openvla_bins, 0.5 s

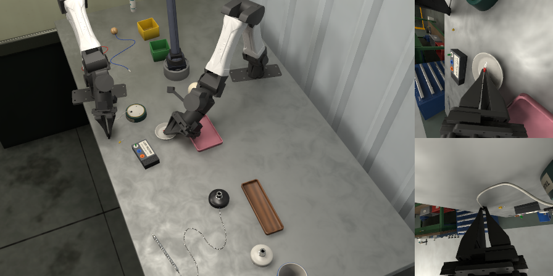R -338 -15 1599, 8 99 11, 99 -9 9, 7. L -140 -23 1606, -62 72 32, 58 15 80, 3. Camera 1249, 1 -63 -78

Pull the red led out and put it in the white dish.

128 128 128 128 128 128 76 126 127 125 126 126 131 63
